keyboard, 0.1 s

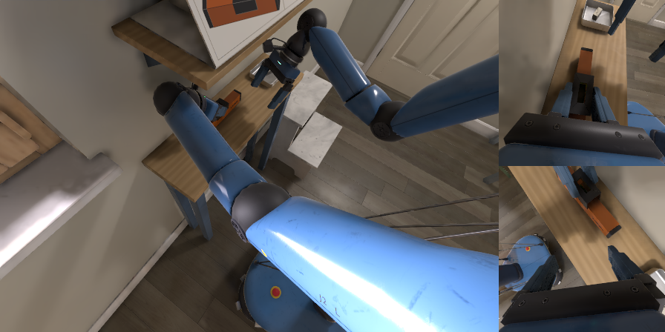R 100 520 544, -43 87 -25, -50 0 87, 94. L -47 539 488, 37 72 59, 84 0 -54, 36. Base. Camera 1394, 9 88 47, 99 -10 0

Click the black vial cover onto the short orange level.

L> f3 x9
